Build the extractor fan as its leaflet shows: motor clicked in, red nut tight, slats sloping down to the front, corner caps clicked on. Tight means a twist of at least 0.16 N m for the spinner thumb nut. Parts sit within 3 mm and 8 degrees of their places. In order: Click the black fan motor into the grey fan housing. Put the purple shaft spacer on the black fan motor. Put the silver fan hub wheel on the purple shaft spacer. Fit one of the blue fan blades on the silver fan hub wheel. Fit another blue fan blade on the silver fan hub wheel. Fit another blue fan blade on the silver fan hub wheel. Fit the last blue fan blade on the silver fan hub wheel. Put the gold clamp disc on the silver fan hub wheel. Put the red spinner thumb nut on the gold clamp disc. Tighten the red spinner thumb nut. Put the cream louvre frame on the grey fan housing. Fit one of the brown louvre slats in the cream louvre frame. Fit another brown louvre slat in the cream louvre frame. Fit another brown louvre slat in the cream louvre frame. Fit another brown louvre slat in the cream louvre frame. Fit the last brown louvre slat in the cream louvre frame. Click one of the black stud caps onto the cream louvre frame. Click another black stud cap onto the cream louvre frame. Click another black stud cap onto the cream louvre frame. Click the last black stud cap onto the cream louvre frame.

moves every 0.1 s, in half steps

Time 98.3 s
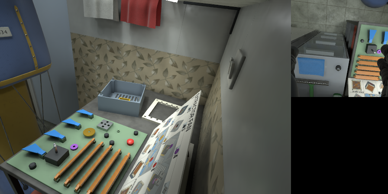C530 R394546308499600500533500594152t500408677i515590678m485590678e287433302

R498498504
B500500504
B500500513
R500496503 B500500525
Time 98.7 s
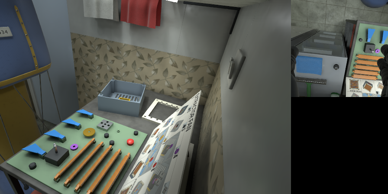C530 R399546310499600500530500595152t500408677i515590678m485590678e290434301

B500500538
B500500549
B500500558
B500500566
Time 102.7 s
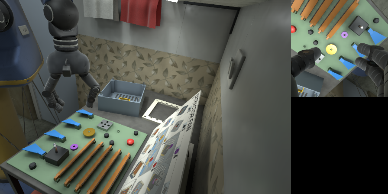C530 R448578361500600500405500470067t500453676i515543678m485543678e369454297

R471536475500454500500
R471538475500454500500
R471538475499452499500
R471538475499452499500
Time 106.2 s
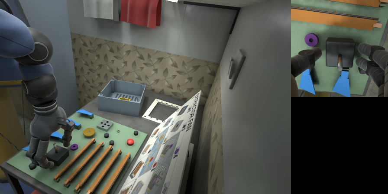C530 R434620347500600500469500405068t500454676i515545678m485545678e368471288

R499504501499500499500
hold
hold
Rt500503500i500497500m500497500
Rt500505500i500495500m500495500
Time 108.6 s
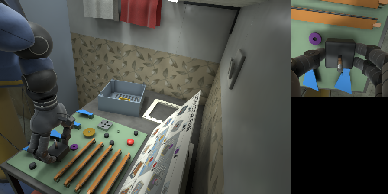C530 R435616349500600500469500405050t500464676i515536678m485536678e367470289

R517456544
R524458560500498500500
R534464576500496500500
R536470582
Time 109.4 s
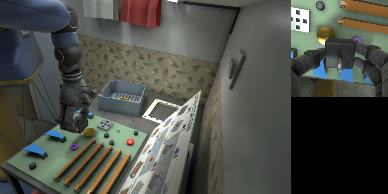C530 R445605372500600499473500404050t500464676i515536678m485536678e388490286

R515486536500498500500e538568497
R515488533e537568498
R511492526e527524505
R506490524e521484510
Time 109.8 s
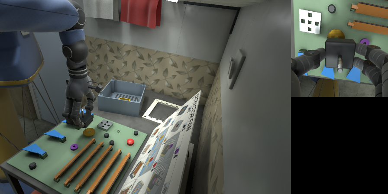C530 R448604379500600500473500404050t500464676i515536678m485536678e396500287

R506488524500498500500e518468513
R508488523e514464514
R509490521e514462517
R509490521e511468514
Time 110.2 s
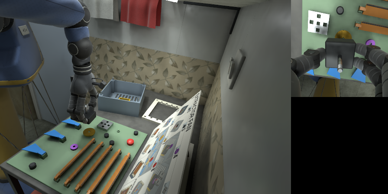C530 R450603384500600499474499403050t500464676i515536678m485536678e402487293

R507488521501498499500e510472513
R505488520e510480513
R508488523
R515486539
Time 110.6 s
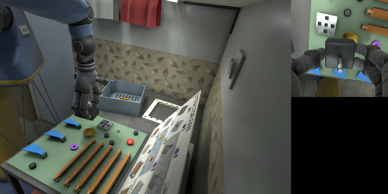C530 R453601389500600500475500403050t500464676i515536678m485536678e407478298

R524480557500496500500
R529476571
R535474583503496500500
R539474590503496500500
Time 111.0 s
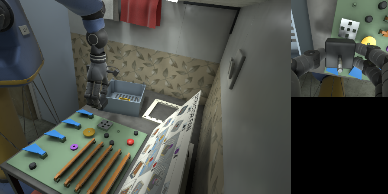C530 R460597405500600499478499402050t500464676i515536678m485536678e421462315

R539478590501496499500
R539482587501496499500e562482568
R539486587503496500500e561498564
R539494590503496500500e562490574
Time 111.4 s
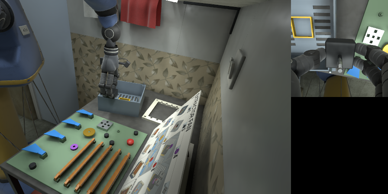C530 R469595425499600499481499402050t500464676i515536678m485536678e436454335

R539506590501496499500e562492582
R536520584501496499500e560502581
R532536577501496499500
R530548566503496497500
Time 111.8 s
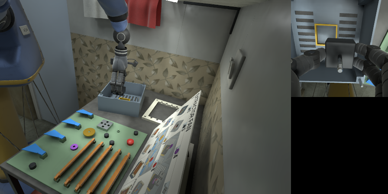C530 R477602443500600499484499401050t500464676i515536678m485536678e450452356

R523556553
R515552539
R511540526501498499500
R505526517
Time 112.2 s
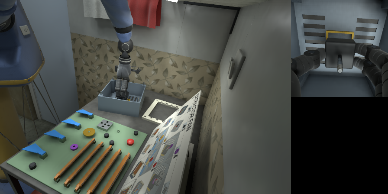C530 R480613450500600499485499401050t500464676i515536678m485536678e460458368

R501512507
R500502503
R499498501e504514490
Re503512492
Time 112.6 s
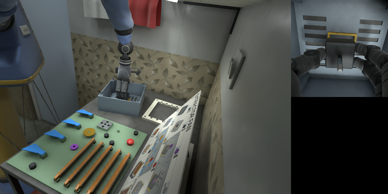C530 R481616451500600500486500401050t500464676i515536678m485536678e462460369

hold
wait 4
R496494501
hold
R497494500
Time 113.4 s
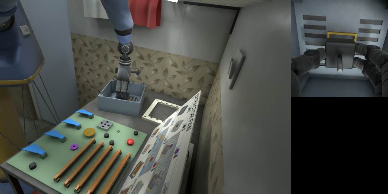C530 R481615451500600500486500401050t500464676i515536678m485536678e462460368

hold
hold
R499498501
R500500500
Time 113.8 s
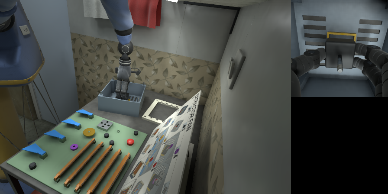C530 R481616451500600500486500401050t500464676i515536678m485536678e462461368

R499504499
R500510497500502500500
R501512499
R500514500
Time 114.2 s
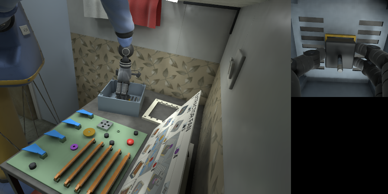C530 R482619450500600500485500401050t500464676i515536678m485536678e463462368

R499516501
R496516501
R496514501
R497518500t500530490
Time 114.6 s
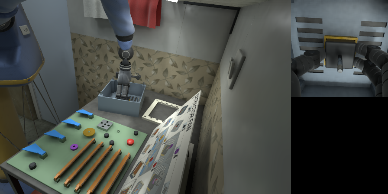C530 R482622450500600500485500401049t500465676i515536677m485536678e464464370

R497522500
R497522500
hold
hold
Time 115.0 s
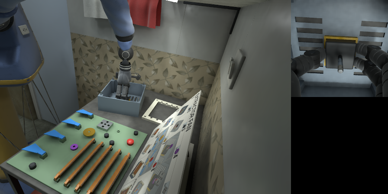C530 R482622450500600499485499401049t500465675i515537677m485537677e465464370

R497518500500500500500
R497512500
R497504500
R497496500
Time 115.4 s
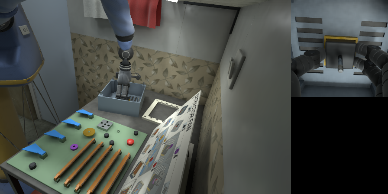C530 R482622450500600499485499401049t500465675i515537677m485537677e465464370

R497492500
R497488500
hold
R497488500
hold
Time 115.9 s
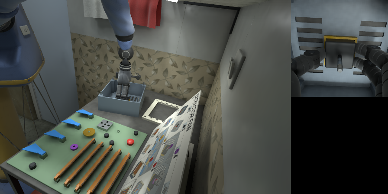C530 R482622450500600500485500401050t500464676i515536678m485536678e464464370

hold
R497490503
R498492504
R500492508
R503494511
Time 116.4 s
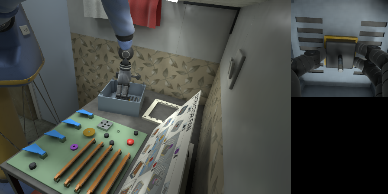C530 R482622450500600499485499401050t500465676i515537678m485537678e464463371

R502494514
R504494516e506512500
Re504512499
hold
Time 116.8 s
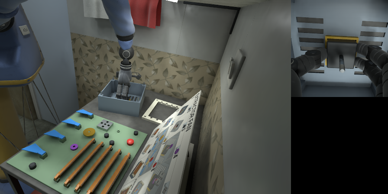C530 R482622451500600499485499401050t500467676i515539678m485539678e465464372

hold
hold
R503496511t500521493i500478495m500478495
Rt500507498i500492499m500492499
Rt500499500i500501500m500501500
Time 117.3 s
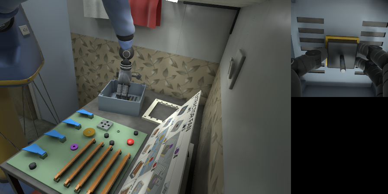C530 R482622452500600498485498401050t500467676i515540678m485540678e465464372

R503496509t500497500i500501500m500501500
Rt500495500i500501500m500501500
Rt500494501i500501500m500501500
Rt500491501i500502500m500502500
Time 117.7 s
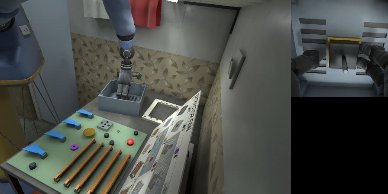C530 R483621452500600499485499401061t500462676i515546679m485546679e465464372

Rm500501499
Rt500494500i500501499m500501499
hold
hold
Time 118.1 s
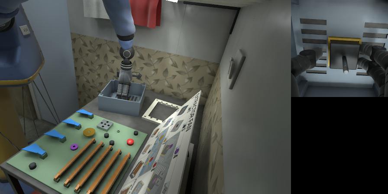C530 R483622453500600499485499401070t500455677i515547678m485547678e465464372

R496490501i500499500m500499500
R496476501
R499454501m500498500
R499434501e481488468
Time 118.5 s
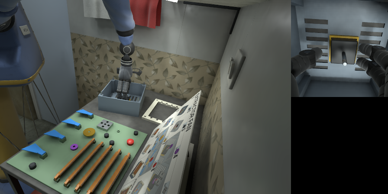C530 R483615453501600500485500401069t500455676i515546678m485546678e463461371

R496420501i500498500m500497500e478496457
R497418500i500497500e474482467
R497430500499500501500e476476481
R497450503
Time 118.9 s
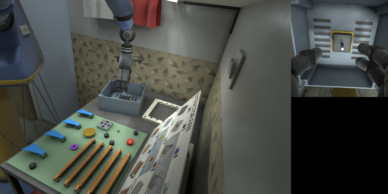C530 R482599452500600500485500401067t500455676i515544678m485544678e457457363

R498472504
hold
hold
R497498500
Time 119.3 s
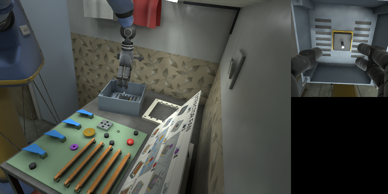C530 R483597453500600499485499401067t500455676i515544678m485544678e456455363

hold
hold
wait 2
Re497508494
R496496501e493512493
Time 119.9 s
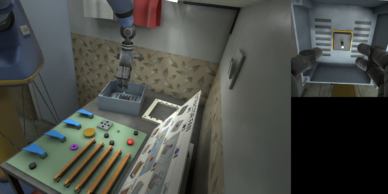C530 R483597453500600499485499401067t500455676i515544678m485544678e456455363

Re492514491
R499494501e490516493
Re487518493
Re486520491
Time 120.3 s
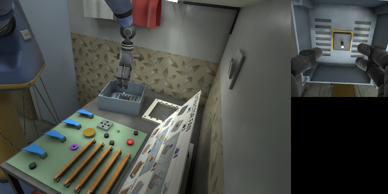C530 R483597453500600499485499401066t500455676i515544678m485544678e453458362

Re486522491
Re485524493
R496496501e483526491
Re483526491
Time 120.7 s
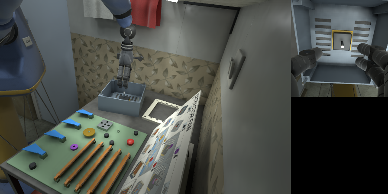C530 R483597453500600499485499401066t500455676i515544678m485544678e449462360

Re485526493
Re486526494
Re486526494
Re485526495
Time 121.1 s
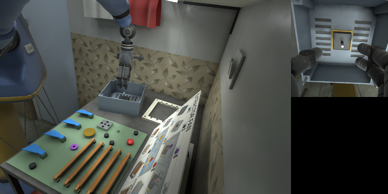C530 R482597453500600499485499401066t500455676i515544678m485544678e445467359

R499498501e487522495
Re490520496
R497498503e492518497
Re494516497
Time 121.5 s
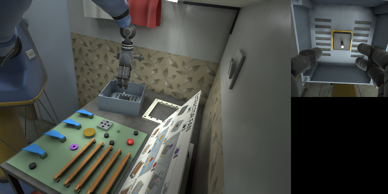C530 R483597453500600499485499401066t500455676i515544678m485544678e442471358

Re497514497
hold
hold
hold
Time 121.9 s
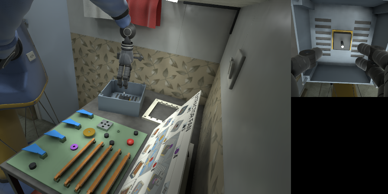C530 R483597453500600499485499401066t500455676i515544678m485544678e441472358

R497500500 B500500501
R499500496 B499501502
R503498492500502500500 B498501503
R503496489 B497502505
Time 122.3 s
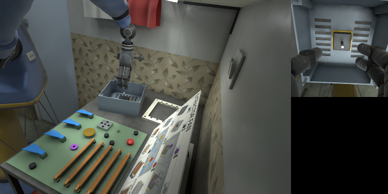C530 R483597453500600499485499401066t500455676i515544678m485544678e441472358

R505498485500502500500 B496503506
R508498482500504500500 B495503507
R510496476 B494504509
R512496469499504499500 B493505511
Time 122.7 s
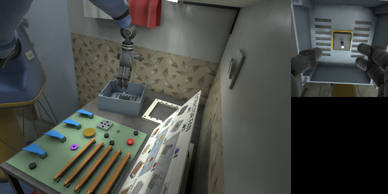C530 R483597453500600500485499401066t500455676i515544678m485544678e440473358

R514496468499506499500 B492505512
R515498466500506500500 B491506513
R516498462500504500500e494520467 B490506514
R517498459499506499500e494520467 B489506515
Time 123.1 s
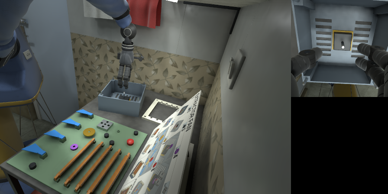C530 R483597453500600500485500401066t500455676i515544678m485544678e438475359

R518498455499508499500e491518467 B489507516
R520496454499506499500 B488508517
R521496452500506500500 B487508517
R522496448500508500500 B487508518
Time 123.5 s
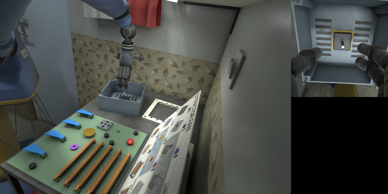C530 R483597453500600500485500401066t500455676i515544678m485544678e434478359

R521498447499508499500 B487508519
R524498447499508499500e492520466 B487509520
R524496447499508499500e494522464 B486509520
R524498447497508500500e492520466 B486509520
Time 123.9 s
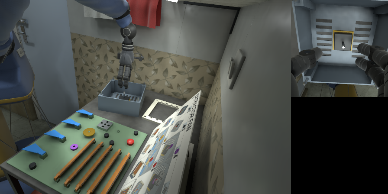C530 R483597453500600500485500401066t500455676i515544678m485544678e432482360

R523498443499508499500 B486509520
R524496444499508499500 B486508520
R524496444499508499500 B486508520
R524498447499508499500 B486509519
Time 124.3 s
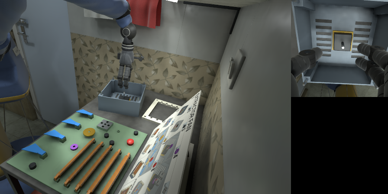C530 R483597453500600500485500401066t500455676i515544678m485544678e428485361

R522498448499508501500 B487509519
R521496450499506501500 B487508519
R521496450499506499500e492522469 B487508518
R520496451499508499500e495526469 B488508518
